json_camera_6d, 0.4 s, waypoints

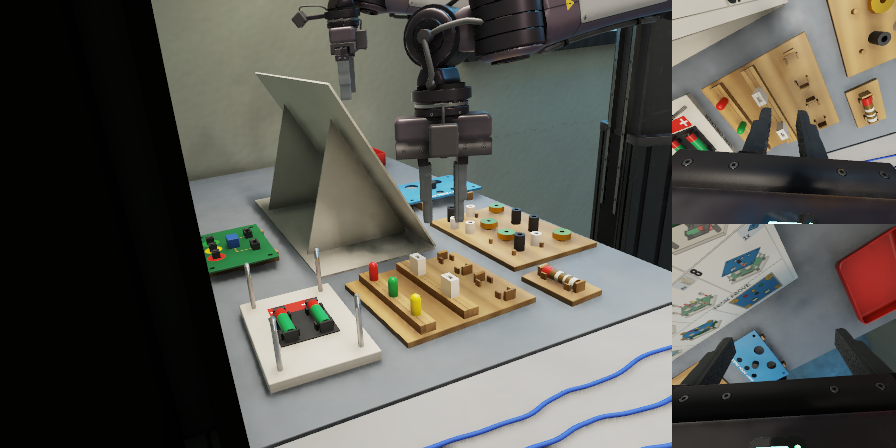R 26 -275 1023, 9 93 36, 10 -37 92, 110. L 136 -15 629, 8 96 28, 99 -3 -16, 27. Base. Camera 322, -9 -93 -36
{"right": {"position": [0.026, -0.275, 1.023], "rotation": [-0.990, 0.048, 0.131, 0.104, -0.365, 0.925], "gripper": 0.110}, "left": {"position": [0.136, -0.015, 0.629], "rotation": [0.145, -0.292, 0.946, 0.986, -0.034, -0.162], "gripper": 0.027}, "base": [0.000, 0.000, 0.000]}

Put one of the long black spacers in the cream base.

{"right": {"position": [0.025, -0.275, 1.023], "rotation": [-0.990, 0.048, 0.130, 0.104, -0.366, 0.925], "gripper": 0.110}, "left": {"position": [0.262, -0.015, 0.700], "rotation": [0.458, -0.357, 0.814, 0.884, 0.086, -0.459], "gripper": 0.027}, "base": [0.000, 0.000, 0.000]}
